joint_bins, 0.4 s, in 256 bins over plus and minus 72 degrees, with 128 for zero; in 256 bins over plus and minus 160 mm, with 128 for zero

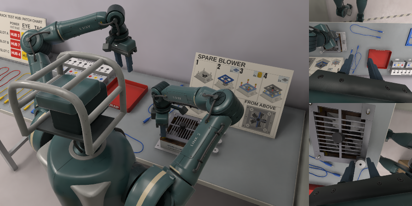R joints 117 7 -114 99 -65 67 138, 390 29 108, 0 1 -100, -84 -55 -1, 35. L joints 147 41 -117 95 -48 100 -132, 397 209 354, 1 -1 -100, 0 100 -1, 42. Torso joints 365. Base. Camera -224 -486 968, 56 50 -66, 62 -78 -7

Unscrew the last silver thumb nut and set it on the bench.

132 125 123 127 133 124 169 47 128 128 128 128 128 128 128 98 128 128 128 128
